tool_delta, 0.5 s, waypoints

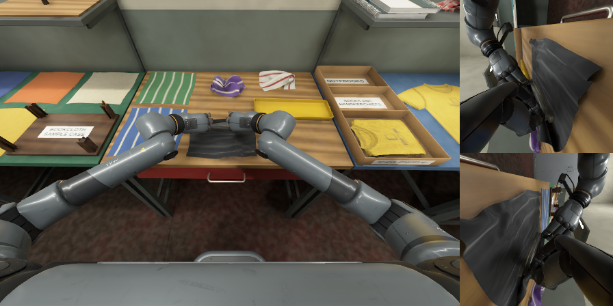R 33 486 485, -1 61 79, -100 -3 1, 0, tips 17 45 120, 24 57 124, 6 56 123, -13 53 121. L -109 487 482, 0 61 79, -100 3 -2, 0, tips 16 -44 121, 24 -57 125, 6 -55 123, -13 -53 121. Base. Head 0 55. Camera 1305, 0 82 57, 100 0 0

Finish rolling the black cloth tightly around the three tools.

R502498497500494500500t502510496i499490496m500497499r500500500 L503500498500495500500t501498499i499507498m500501500r500501500
